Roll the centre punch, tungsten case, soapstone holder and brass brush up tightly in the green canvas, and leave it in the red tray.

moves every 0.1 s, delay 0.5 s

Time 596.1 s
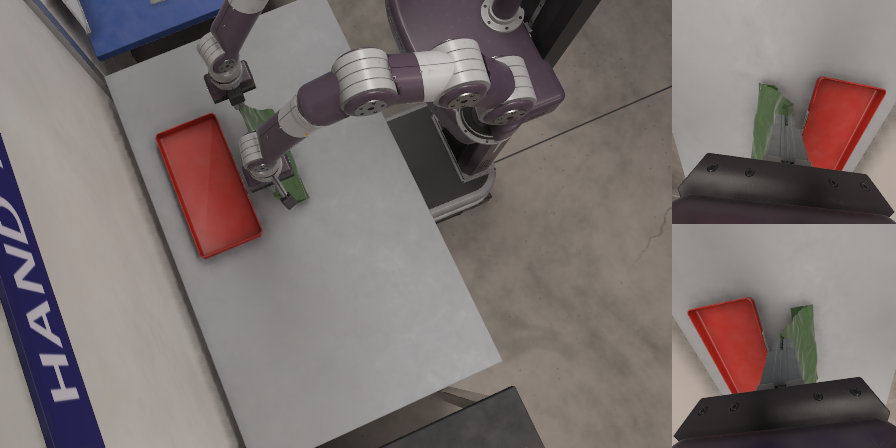C577 R437826394500600500592500539002e479721423 L458827346501600501408501461002e506722357

R486525495496500510500 L486524495496500510500
R492512497497500507500 L492513497497500507500
hold
hold
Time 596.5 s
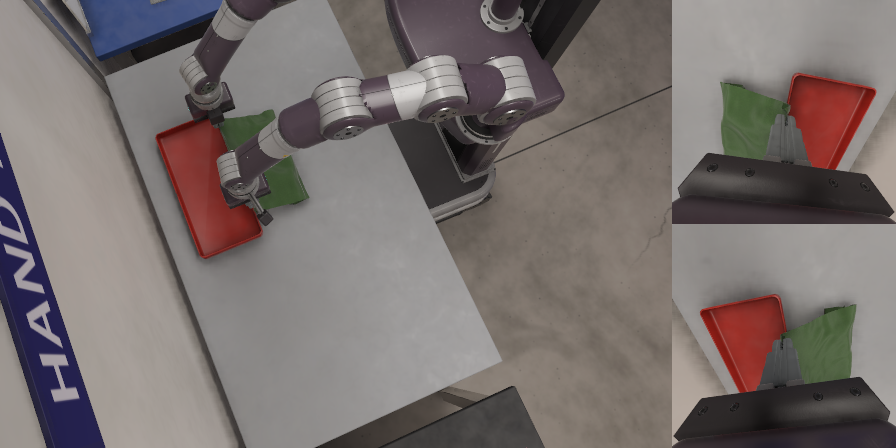C577 R423842389494600497592507539002e471738419 L444841340497600499408497461002e498740354

hold
hold
hold
hold
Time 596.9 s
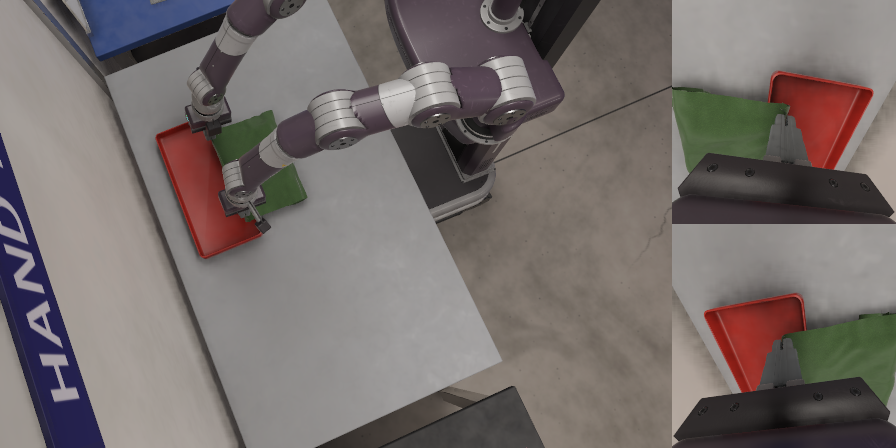C577 R417853386483598492590519539002e470748418 L438852338487599495409486461002e497749354

hold
R504502502 L504501501
R506504503500500500514 L506503502500500500514
R505503503 L505503502
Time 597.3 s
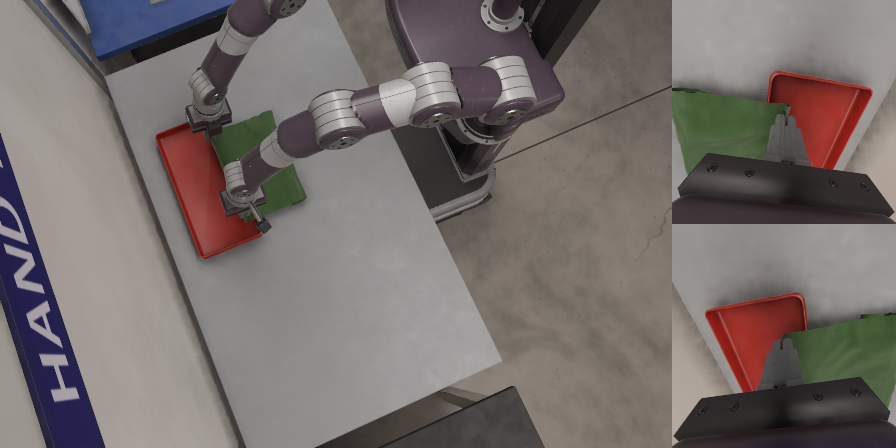C577 R417853386481598491590521538002e470748418 L438852338485599494409484461002e497749354

R502500501
hold
R501497501 L501497501
R503486505 L503487503
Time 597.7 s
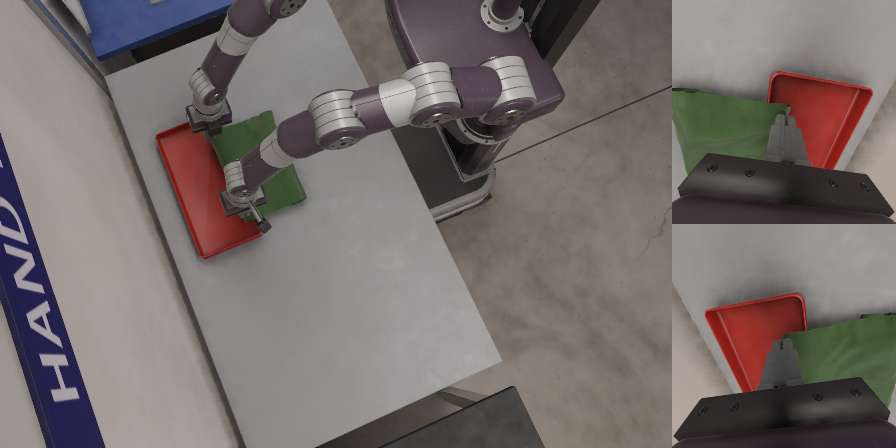C577 R417853386481598491590521538002e470748418 L438853338485599494409484461002e497749354

R507476512501500499500 L507477507
R515477527502500497500 L518477520500500498500
R523485543502501495503 L529485533501500497505
R528494551503501493500 L535492539502500496500
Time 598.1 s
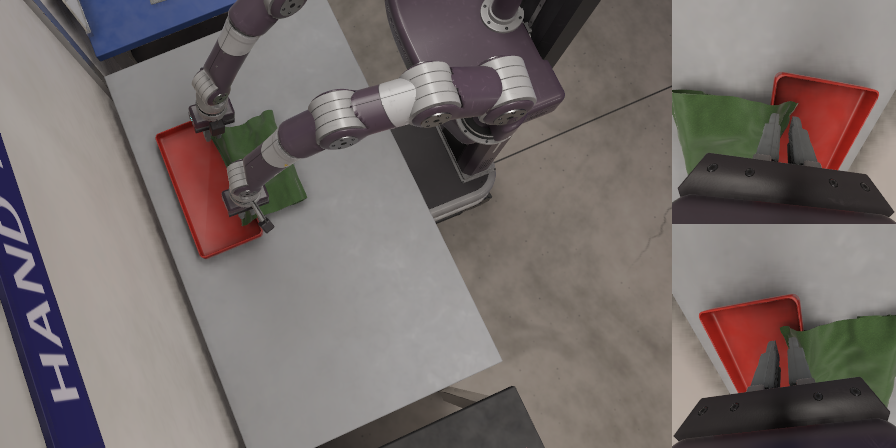C577 R418854387481598491590521538016e470748418 L440854338485599494409484461016e497749354

R529499553503500493504 L536496540502501496514
R529502552503500493500 L536500539502501496500
R530503551503500493503 L537502539502500496514
R531503551503500493500 L538503539501500496500
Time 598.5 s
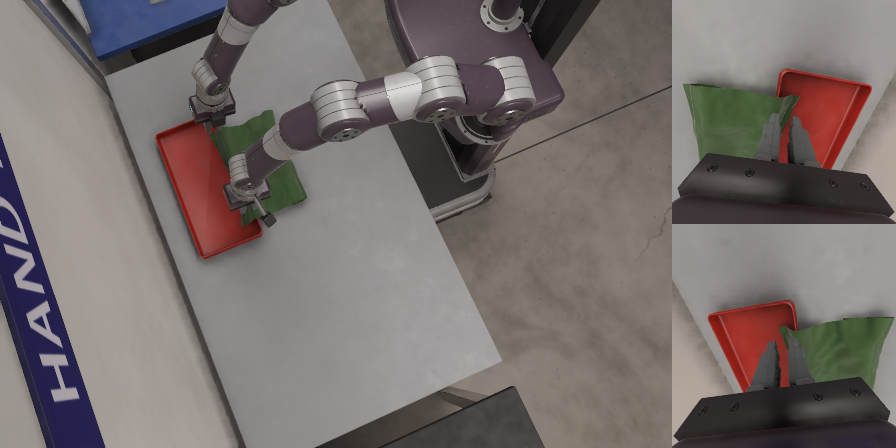C577 R421848392483598492590519539016e471739421 L443847342486599494409485461016e498740357

R529503548503500494500 L537503539501500496513
R519502531 L537504539502500496500
R509501512502500498500 L537504539502500496514
L538505538502500496500
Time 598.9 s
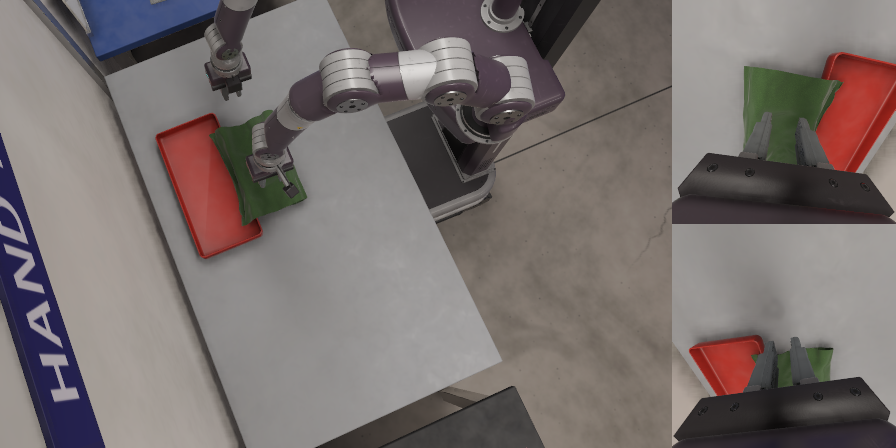C577 R432846413491600496592510539021e471730431 L457845358490599496408489462035e502731365

L535504535502500496500
R501499500 L523502523
hold
L503500501
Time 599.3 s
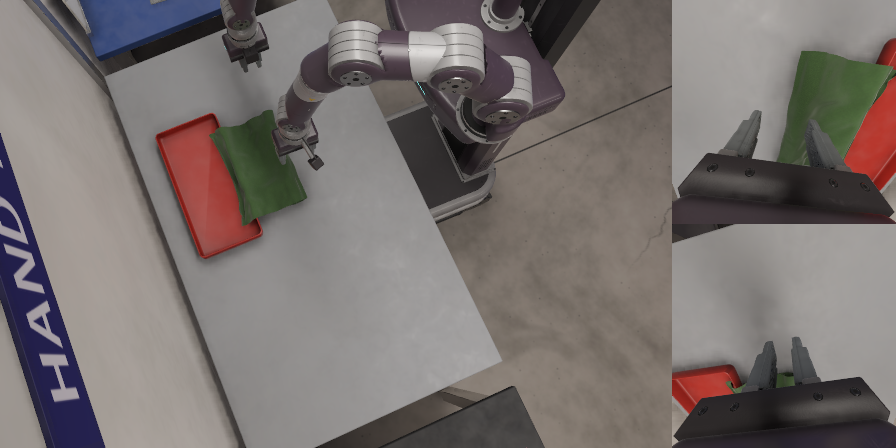C577 R443848431499600498592502539024e470726440 L471847375495600498408494462062e505727375

hold
hold
hold
hold
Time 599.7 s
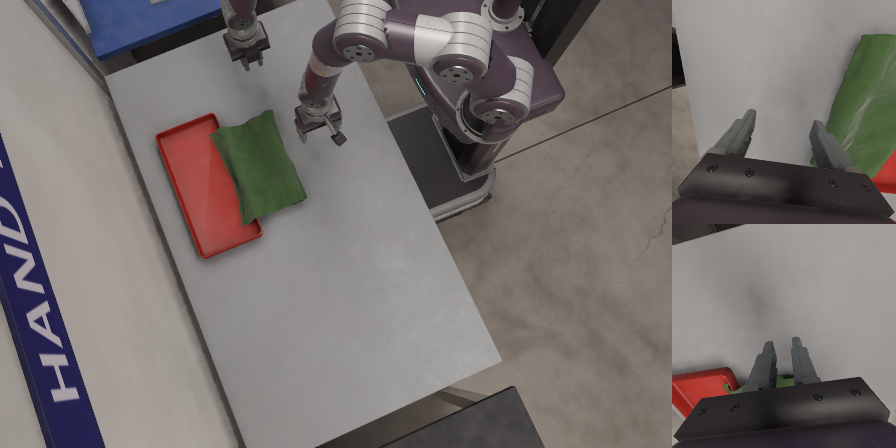C577 R443848431500600500592501539024e470726440 L484848388499600499408499461076e507726384

hold
hold
B504500500
B514500501
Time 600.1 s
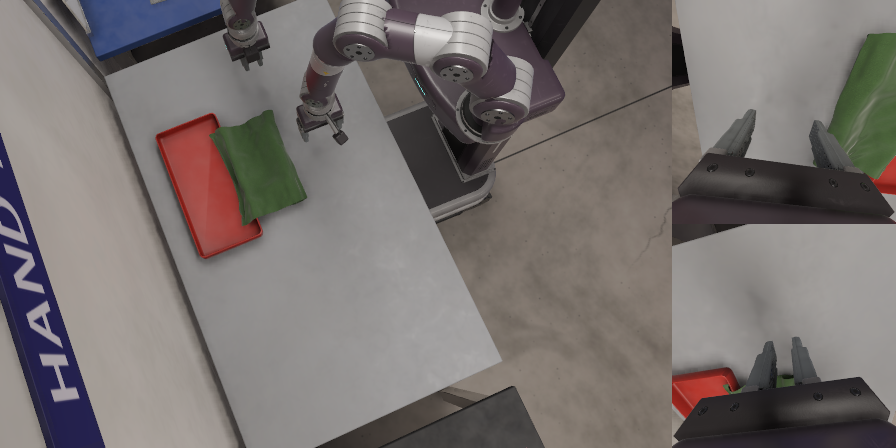C577 R443848431500600500592500539024e470726440 L484849388500600500408500461076e507726384

B529500501
B542501501
B549501502
R498501498 B550501502
B545501502
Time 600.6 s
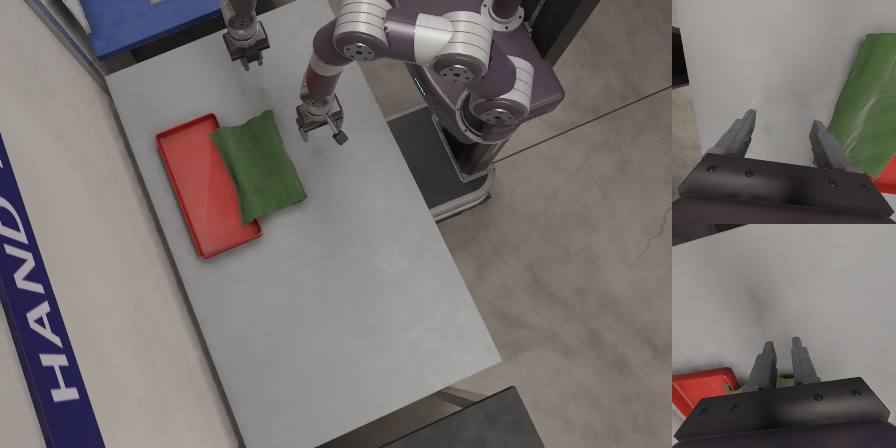C577 R442848431499600500592501539024e469726440 L484848388499600500408499462076e507726384

B535501501
B520500501
hold
hold
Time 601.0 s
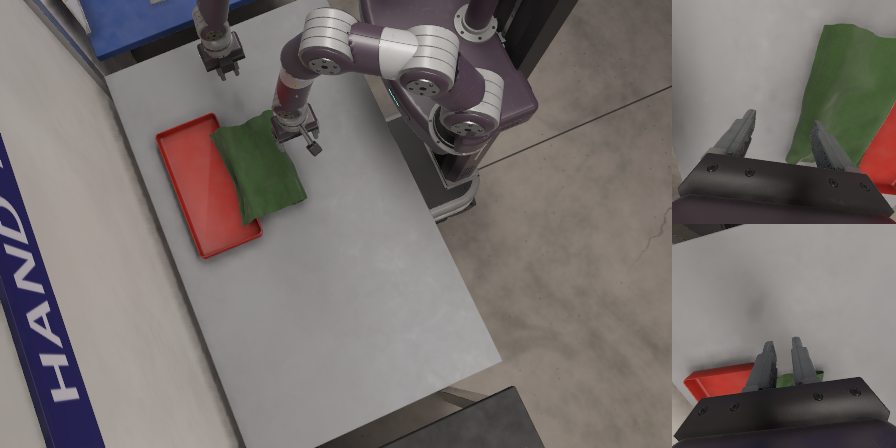C577 R426848423500600500592500539024e455727433 L467849381500600500408500461076e493726378

hold
hold
hold
hold
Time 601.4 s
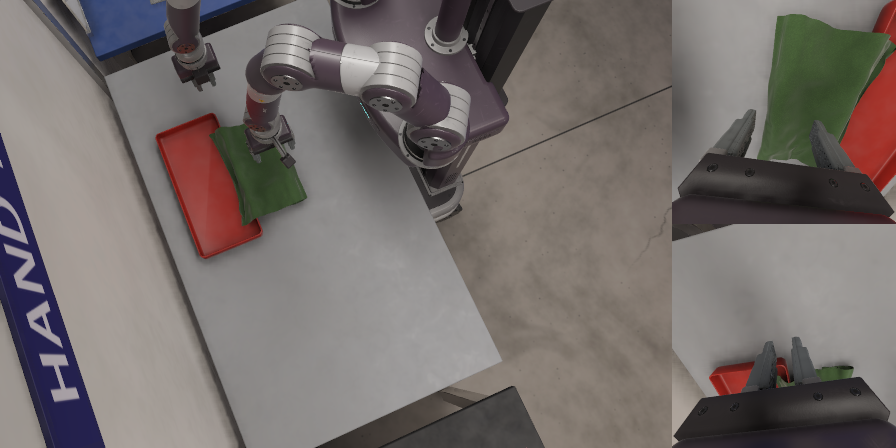C577 R414848418500600500592500540024e442726427 L456849375500600500408500461076e480725372

hold
hold
L504511502500499500500
L506522503
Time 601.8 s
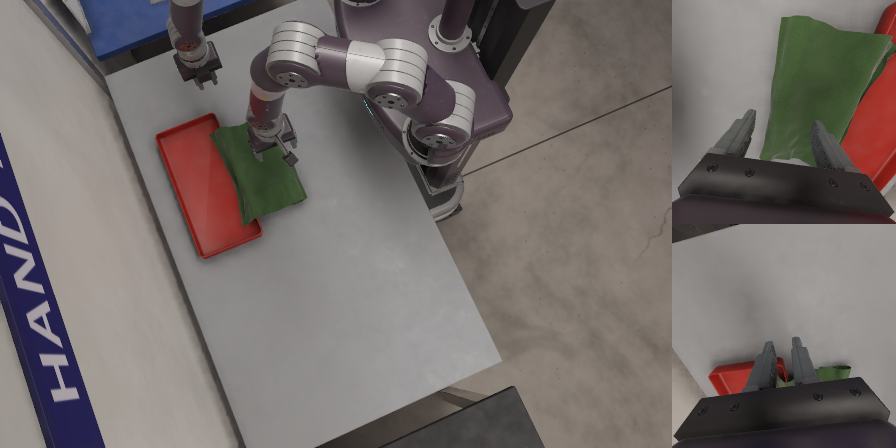C577 R416848419499600500592501540024e442726427 L457848376499600500408499461076e480726372

L505524502
L502518500
L502514500
L502512500
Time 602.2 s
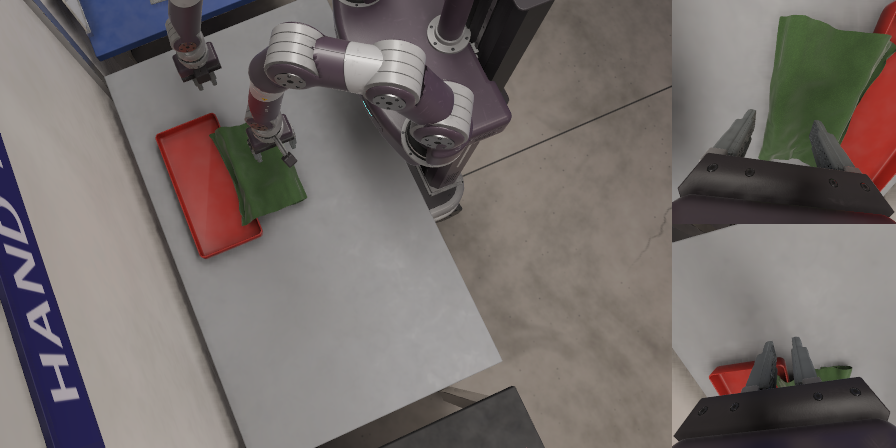C577 R415848418500600500592500540024e442726427 L457849376500600500408500461076e480726372

L502510500
L501508500
L501506499
L501504499
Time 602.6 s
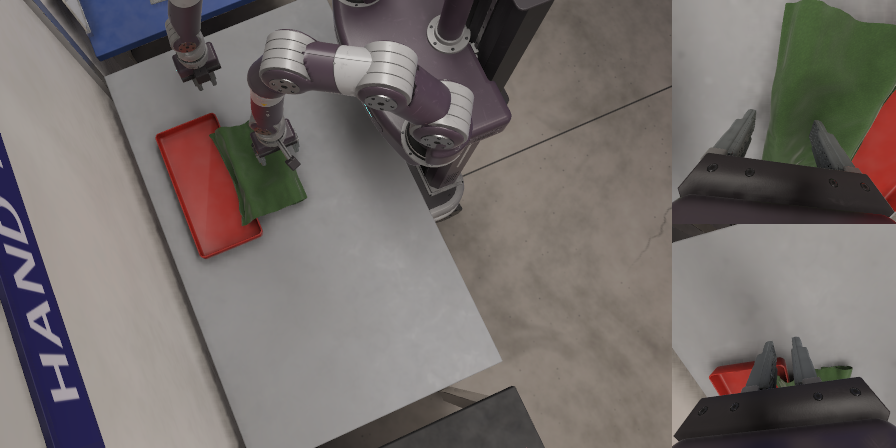C577 R415848418500600500592500540024e442726427 L458858376500600500408500460076e477733373

hold
hold
L501499500500500500484
hold
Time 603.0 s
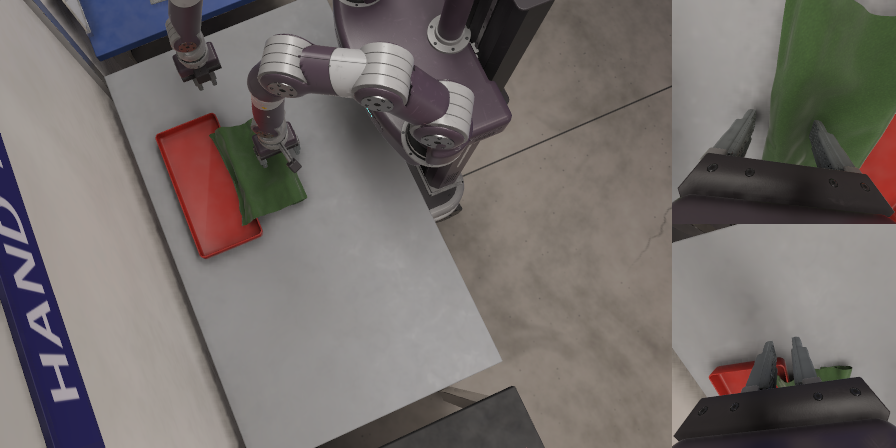C577 R415848418500600500592500540024e442726427 L458863377500600500408500460076e475738373

hold
hold
L501499500500500500489
hold
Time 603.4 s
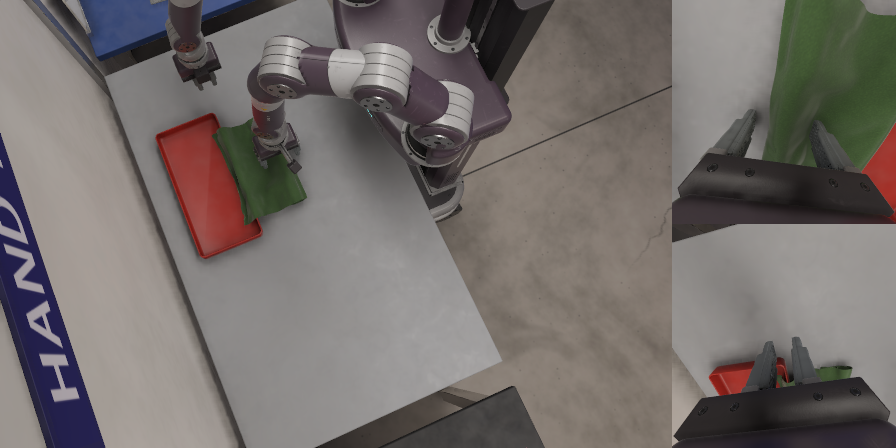C577 R415848418500600500592500540024e442726427 L458863376500600500408500460076e475739373

hold
hold
hold
hold
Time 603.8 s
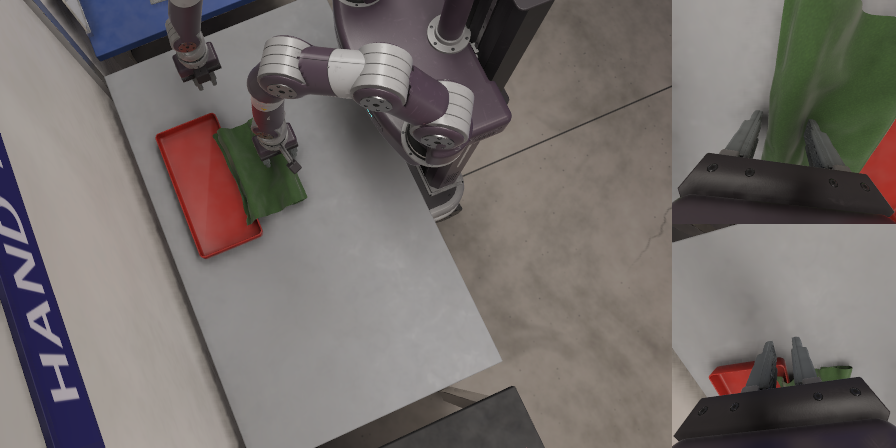C577 R415848418500600500592500540024e442726427 L458863376500600500408500460060e475739373

L501500499
hold
hold
hold
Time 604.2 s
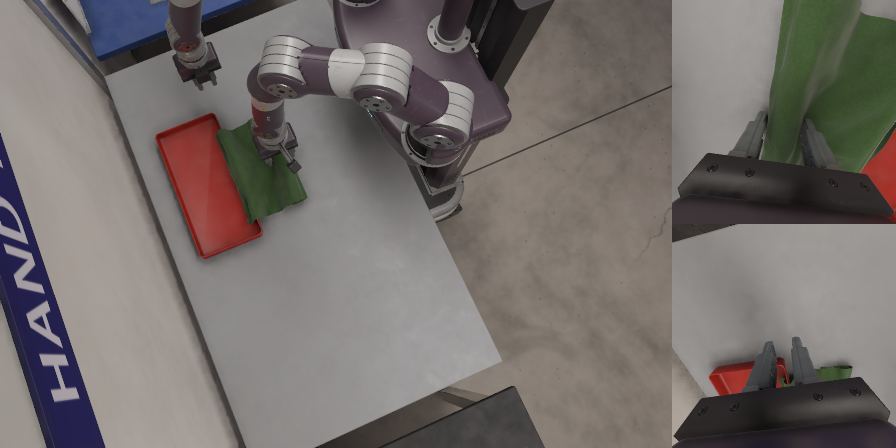C577 R415848418500600500592500540024e442726427 L458863376500600500408500460049e475739373

hold
hold
hold
hold
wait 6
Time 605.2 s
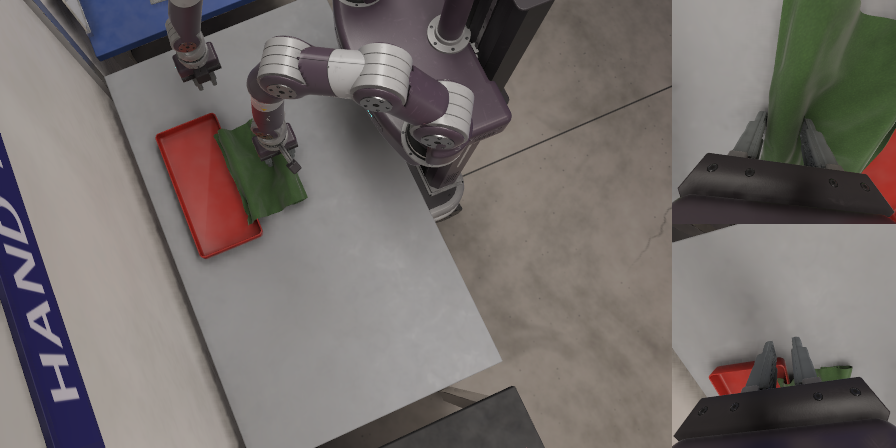C577 R415848418500600500592500540024e442726427 L458863376500600500408500460049e475739373

L501499499500500501494
hold
L502499500500500500494
hold
L501499500500500500494
hold
L501500500500500500494
hold
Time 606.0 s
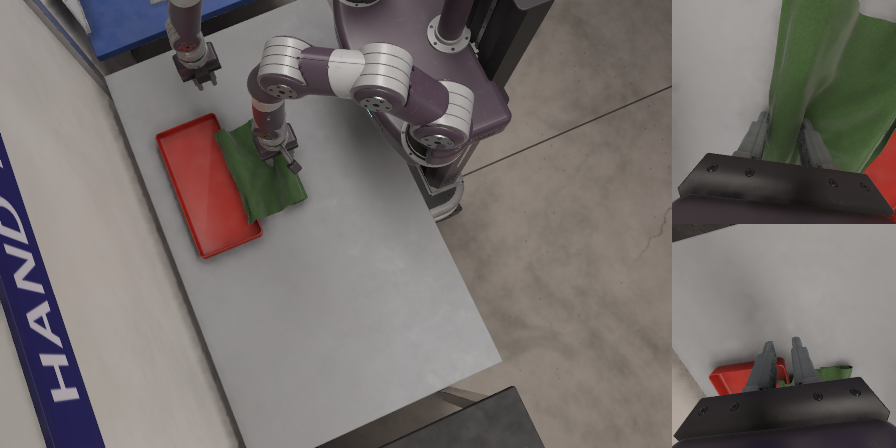C577 R415848418500600500592500540024e442726427 L458863376499600500408499460043e475739373

L501499500500500500494
hold
hold
hold
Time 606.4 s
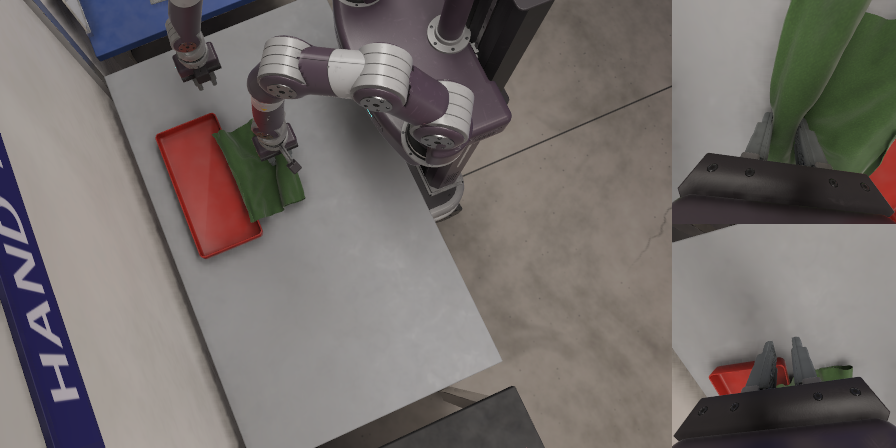C577 R415848418500600500592500540024e442726427 L458863376500600500408500460029e475739373

hold
hold
hold
hold
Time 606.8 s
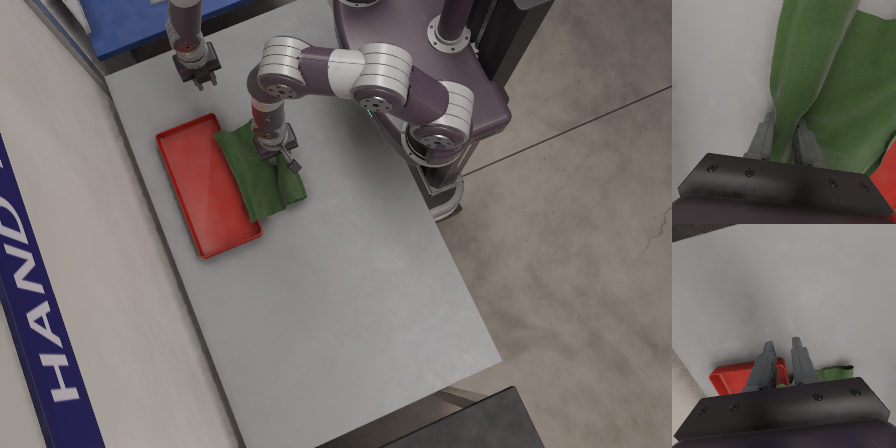C577 R415848418500600500592500540024e442726427 L458863376500600500408500460029e475739373

hold
hold
hold
hold
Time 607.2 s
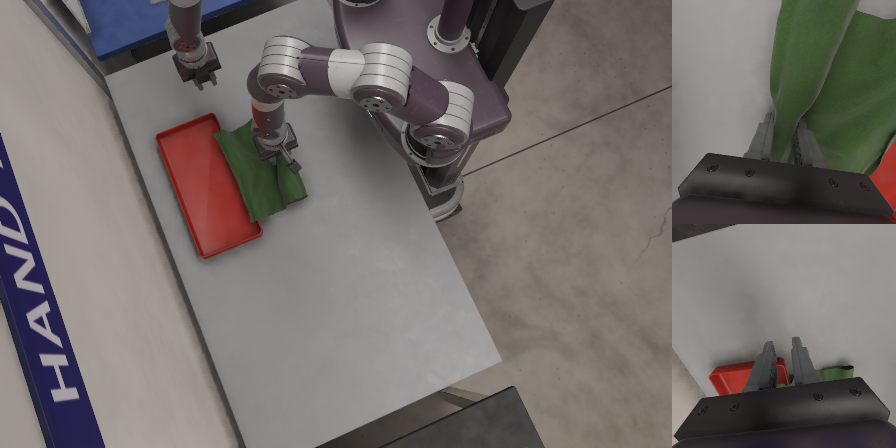C577 R415848418500600500592500540024e442726427 L458863376500600500408500460029e475739373

hold
hold
hold
hold
